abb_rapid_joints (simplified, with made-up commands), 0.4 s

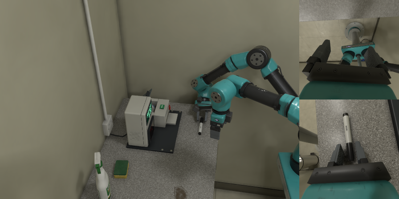R joints 21 34 92 31 63 58, 572 -380 25, 10 74 -67, 99 -13 0, 34. L joints -37 22 85 -16 86 20, 528 51 360, 0 0 -100, -36 -93 0, 94. Camera 674 1150 1393, 10 -78 -62, -100 -8 -6
T_ROB_R: MoveAbsJ [21.3,33.6,92.1,31.4,63.3,58.4], v10, fine, tool0;
T_ROB_R: g_MoveTo 34.1;
T_ROB_L: MoveAbsJ [-37.4,22.3,84.5,-15.9,85.8,19.5], v10, fine, tool0;
T_ROB_L: g_MoveTo 94.0;

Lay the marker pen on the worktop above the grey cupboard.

T_ROB_R: MoveAbsJ [20.5,31.5,91.6,30.9,65.1,60.5], v80, fine, tool0;
T_ROB_R: g_MoveTo 57.8;
